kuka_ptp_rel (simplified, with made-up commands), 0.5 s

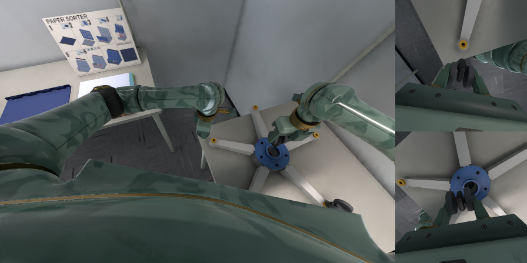R joints 54 55 -63 123 109 -119 88, 369 -244 168, -3 -1 -100, 23 -97 0, 46. L joints 62 18 -81 104 99 -117 -151, 377 31 123, 0 -1 -100, -100 4 0, 46. Torso joints 380. Base. Camera 115 12 617, 45 9 -89, 19 -98 0

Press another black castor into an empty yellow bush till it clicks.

R: PTP_REL {A1 0.06, A2 -0.08, A3 -0.05, A4 -0.04, A5 0.04, A6 -0.07, A7 0.09}
R: GRIP(36.3)
L: PTP_REL {A1 -1.76, A2 -1.14, A3 0.08, A4 -2.72, A5 -2.82, A6 1.51, A7 -2.91}
L: GRIP(36.4)
SET_base({forward -0.2, left -0.2, turn_left -0.05})
